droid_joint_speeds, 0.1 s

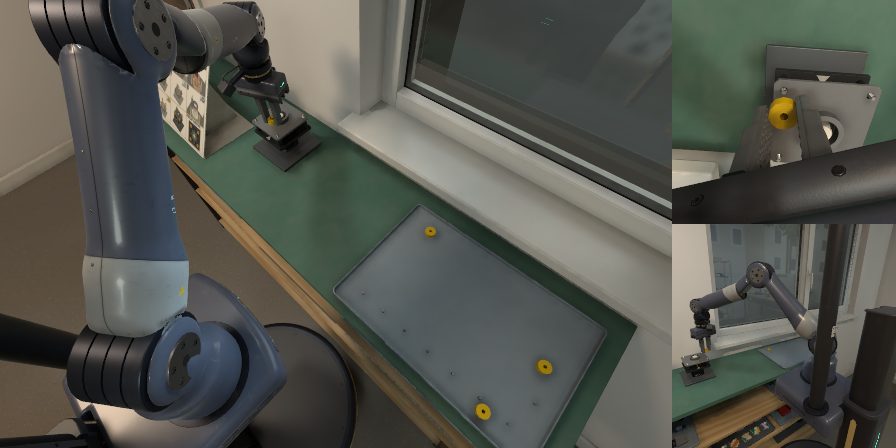R joints -37 52 58 0 69 -164, 518 349 166, 1 0 -100, -37 93 0, 23. Torso joints 557. Base. Camera 207 -234 691, 32 40 -86, 70 -71 -7

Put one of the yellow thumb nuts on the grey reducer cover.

[-0.01, 0.17, 0.11, 0.00, -0.28, 0.01, 1.00, -0.001, 0.000, 0.000, 0.00]
